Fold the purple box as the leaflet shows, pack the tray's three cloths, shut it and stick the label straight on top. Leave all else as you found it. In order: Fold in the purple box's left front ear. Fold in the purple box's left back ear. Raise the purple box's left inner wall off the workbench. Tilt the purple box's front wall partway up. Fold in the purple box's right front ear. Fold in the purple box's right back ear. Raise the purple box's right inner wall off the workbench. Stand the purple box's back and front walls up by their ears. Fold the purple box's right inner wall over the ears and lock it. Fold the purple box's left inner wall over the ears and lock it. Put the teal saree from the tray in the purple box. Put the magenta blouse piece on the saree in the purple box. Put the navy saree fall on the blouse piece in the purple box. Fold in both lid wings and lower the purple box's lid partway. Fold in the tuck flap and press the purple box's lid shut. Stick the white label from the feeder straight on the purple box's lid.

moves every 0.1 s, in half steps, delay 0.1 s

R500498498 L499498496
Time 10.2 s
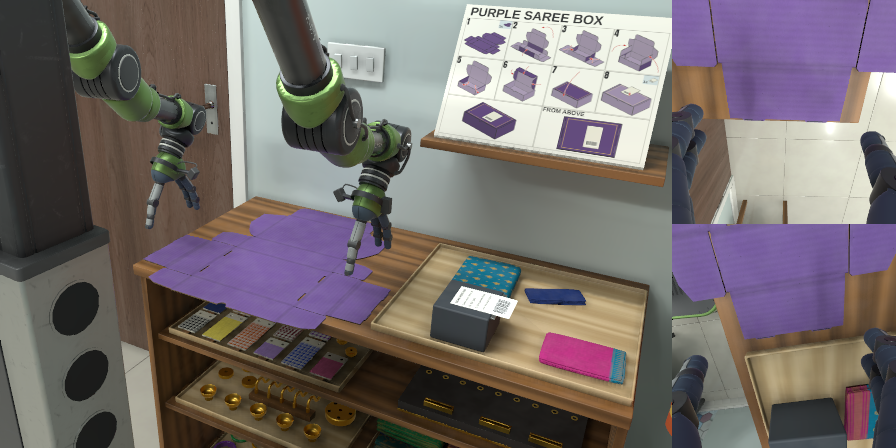C524 R519649542500600500552500586126t500425646i512574647m488574647e495563483 L403656606500600500449500414126t500575645i512426647m488426647e393559546

B500505501
B502516505
L498498500 B503530509
B504542512
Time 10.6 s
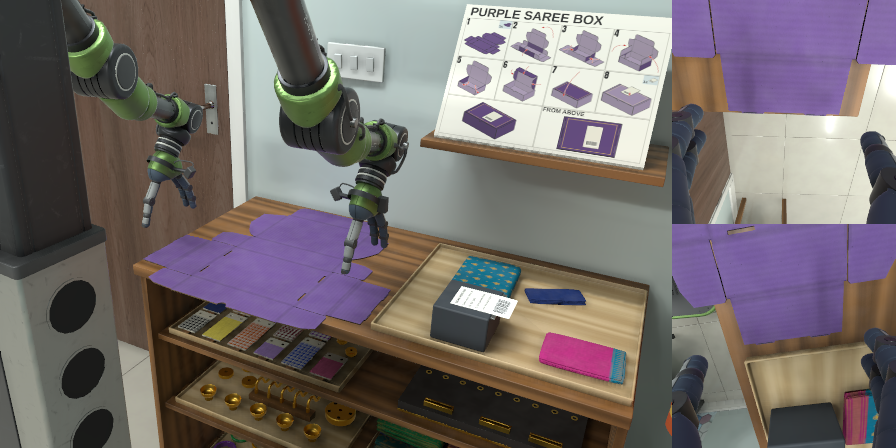C524 R516649545499600500551500586126t500425646i512574647m488574647e493563485 L399655607499600500449500414126t500575645i512426647m488426647e390559548

B504549514
R489496502 B505549514
B504541512
B503529509
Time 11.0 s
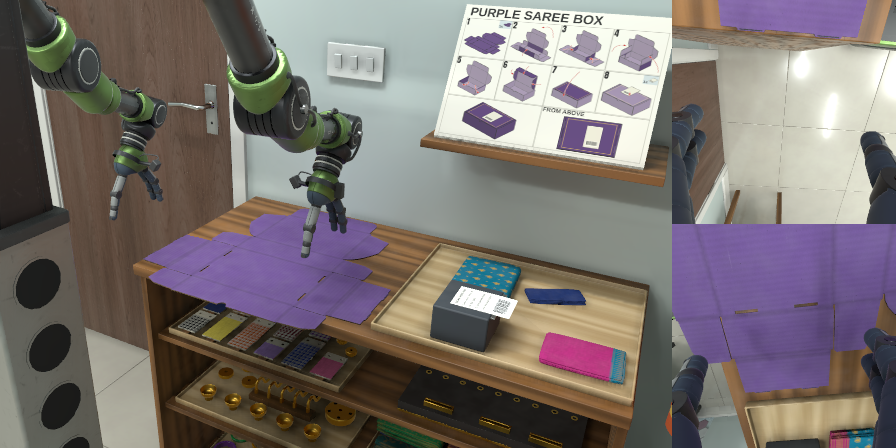C524 R493649562500600499547500588126t500425646i512574647m488574647e475562499 L375656620500600499453500412126t500575645i512426647m488426647e371559559

B501514505
hold
hold
hold
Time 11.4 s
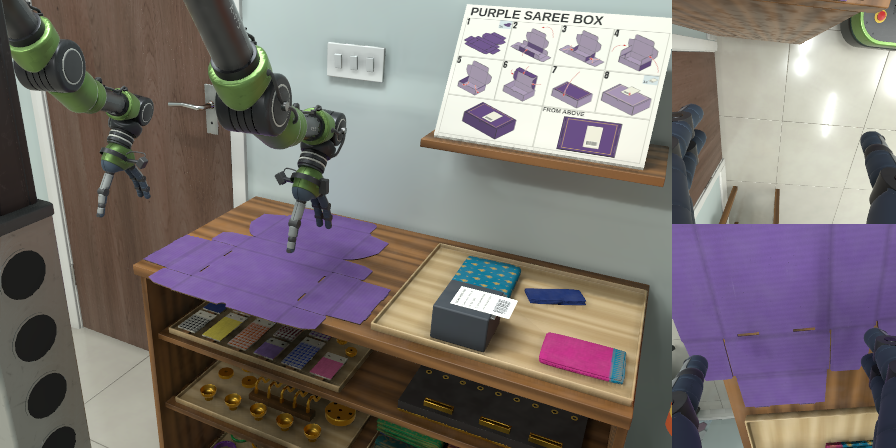C524 R488649565500600500546500589126t500425646i512574647m488574647e468563504 L369656622500600500454500411126t500575645i512426647m488426647e363560562

hold
hold
hold
hold
